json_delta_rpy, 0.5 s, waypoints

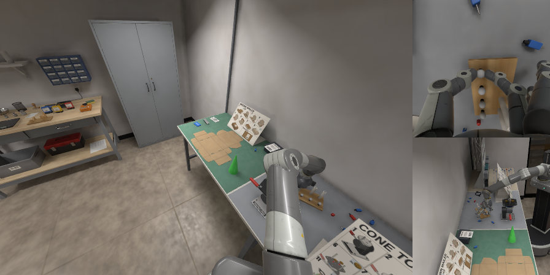R 691 -250 38, 4 -2 -100, 91 -41 4, 12, tips 0 -20 175, 30 114 166, 0 16 177, -30 115 165. Base. Camera 23 181 903, 75 22 -62, 28 -96 0

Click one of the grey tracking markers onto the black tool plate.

{"arm": {"position": {"x": 0.1, "y": 0.0, "z": 4.8}, "grip": 0.00, "thumb": {"thumb_x": 0.0, "thumb_y": 22.5, "thumb_z": -9.8}, "index": {"index_x": 0.0, "index_y": -13.4, "index_z": 8.9}, "middle": {"middle_x": 0.0, "middle_y": -33.0, "middle_z": -17.3}, "ring": {"ring_x": 0.0, "ring_y": -15.4, "ring_z": 9.9}}}
